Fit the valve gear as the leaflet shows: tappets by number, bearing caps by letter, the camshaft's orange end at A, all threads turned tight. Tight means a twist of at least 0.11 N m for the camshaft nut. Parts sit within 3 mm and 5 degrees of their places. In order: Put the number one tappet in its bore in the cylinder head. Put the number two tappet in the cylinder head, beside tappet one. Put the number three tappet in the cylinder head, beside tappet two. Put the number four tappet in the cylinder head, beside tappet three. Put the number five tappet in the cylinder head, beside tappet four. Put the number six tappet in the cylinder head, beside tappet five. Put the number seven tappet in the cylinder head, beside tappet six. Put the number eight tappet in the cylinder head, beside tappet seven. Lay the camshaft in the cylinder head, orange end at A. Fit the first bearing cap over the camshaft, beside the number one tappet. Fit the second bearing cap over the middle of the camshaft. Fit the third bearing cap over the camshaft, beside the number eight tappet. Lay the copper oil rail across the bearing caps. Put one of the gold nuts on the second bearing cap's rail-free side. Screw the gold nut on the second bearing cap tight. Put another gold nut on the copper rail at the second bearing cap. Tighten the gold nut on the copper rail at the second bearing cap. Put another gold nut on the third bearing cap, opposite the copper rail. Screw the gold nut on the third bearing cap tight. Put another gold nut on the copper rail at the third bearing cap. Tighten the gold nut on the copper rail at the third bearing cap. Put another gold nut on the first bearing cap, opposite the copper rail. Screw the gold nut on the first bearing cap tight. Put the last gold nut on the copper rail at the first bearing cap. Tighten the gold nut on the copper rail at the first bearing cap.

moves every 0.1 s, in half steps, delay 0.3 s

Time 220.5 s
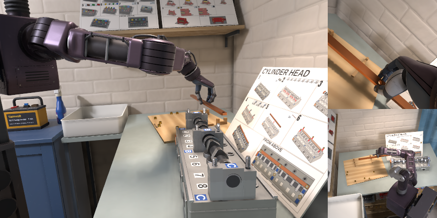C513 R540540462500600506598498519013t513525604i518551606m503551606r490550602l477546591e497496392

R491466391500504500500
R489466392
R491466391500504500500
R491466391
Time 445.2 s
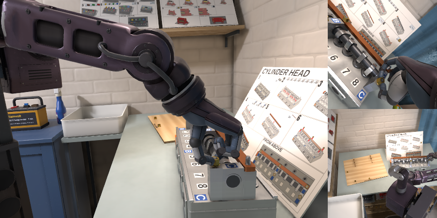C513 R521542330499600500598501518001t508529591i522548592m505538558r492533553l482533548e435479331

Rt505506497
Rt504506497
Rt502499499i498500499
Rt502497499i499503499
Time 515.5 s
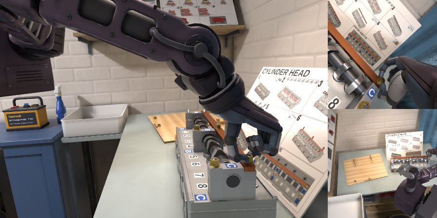C513 R535542330500600500598500518001t509528591i521548592m506537559r492534553l482533548e451472320

Rt502499500i499501500
Rt502498500i499503500
Rt501497500i498505500
Rt500497499i500504499
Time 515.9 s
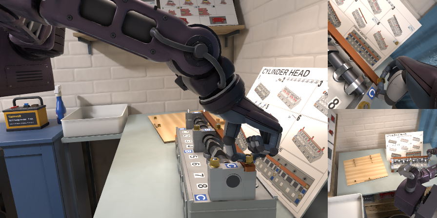C513 R535542330500600500598500518003t514528590i516549592m506537559r492534553l482533548e451472320

Rt495498500i504502500
Rt491500500i508499500
Rt489502500i509497500
Rt493503500i506496500
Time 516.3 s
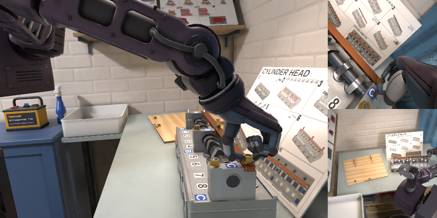C513 R534542330500600500598500518008t516525590i515553592m506537559r492534553l482533548e451472320

Rt498505499i501494499
Rt504507499i497492498
Rt506508498i495492497
Rt506505499
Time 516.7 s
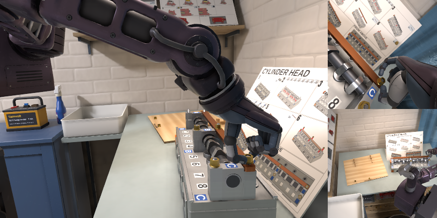C513 R535542330500600500598500518006t505526590i524551592m506537559r492534553l482533548e451472320

hold
Rt506504498i497495497
Rt506505498i496495497
Rt507505497
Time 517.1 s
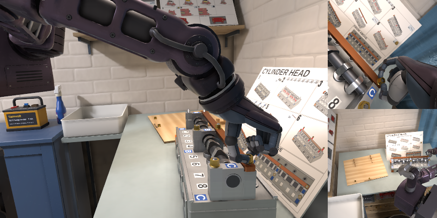C513 R534542330500600500598500518000t507530590i522547592m506537559r492534553l482533548e451472320

Ri496495497
Rt506505497i497495497
Rt505506497
Rt504506497
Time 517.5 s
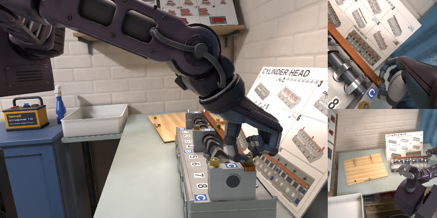C513 R535542330500600500598500518002t510528591i520548592m506537559r492534553l482533548e451472320

Rt502498500i499502500
Rt501497500i498505500
Rt501496500
Rt497498500i502503500
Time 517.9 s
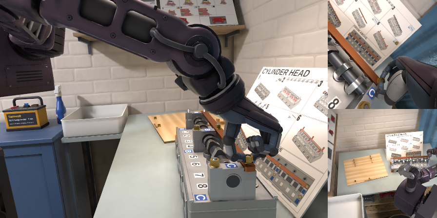C513 R535542330500600500598500518003t515528590i516549592m506537559r492534553l482533548e451472320

R500500503t493499500i507500500
Rt490501500i510497500
Rt491502500
Rt496504500i503495499
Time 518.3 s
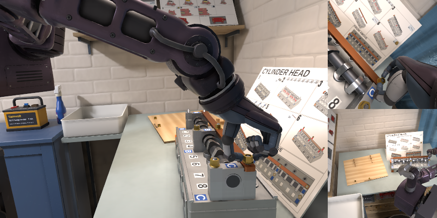C513 R534542330500600500598500518009t515524590i515554592m506537559r492534553l482533548e451472320

Rt502507499i498493498
Rt505509498i495491497
Rt506506499
hold
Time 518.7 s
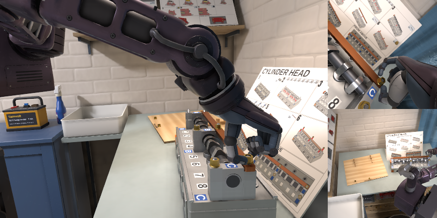C513 R535542330500600500598500518005t505526590i525551592m506537559r492534553l482533548e451472320

Rt506504498
Ri496496497
Rt506505497
Rt506505497i495496497
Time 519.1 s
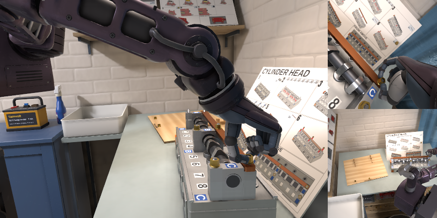C513 R534542330500600500598500518000t507529591i522547592m506537559r492534553l482533548e451472320

Rt506505497
Rt505506497
Rt504506497i499494497
Rt502499500i499501500
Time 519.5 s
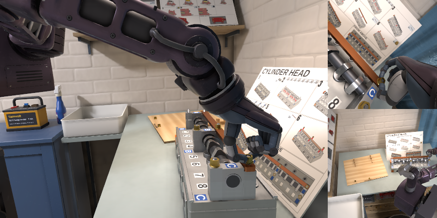C513 R535542330500600500598500518002t511528591i519549592m506537559r492534553l482533548e451472320

Rt501498500i499504500
Rt501496500i499505500
Rt499497499i501504499
Rt495499500i505501500
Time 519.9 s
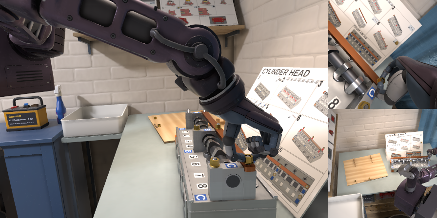C513 R535542330500600500598500518003t515527590i515549592m506537559r492534553l482533548e451472320

Rt490501500i508498500
Rt490502500i509496500
Rt494503500i505496500
Rt500505499i500494499
